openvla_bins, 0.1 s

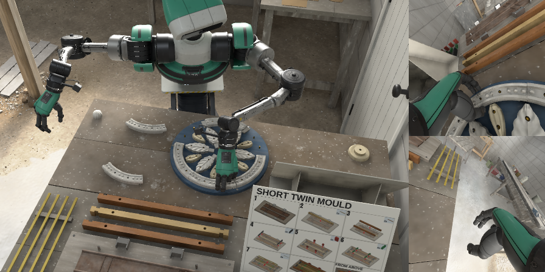R -567 -44 1647, -1 67 74, -59 59 -55, 46, tips 15 16 124, 24 77 125, 6 77 125, -9 40 66, -21 39 59. L 56 165 1575, -5 68 73, 2 -73 69, 38, tips 14 -20 124, 23 -73 126, 5 -73 126, -10 -42 56, -22 -42 51. Base. Camera 1309, 1 -68 -73

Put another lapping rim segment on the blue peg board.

128 128 128 128 128 128 124 128 128 128 128 128 128 128 128 128 128 128 128 128 128 128 119 118 132 128 128 128 115 128 128 128 128 128 128 129 128 128 128 129 131 129 129 131 128 128 128
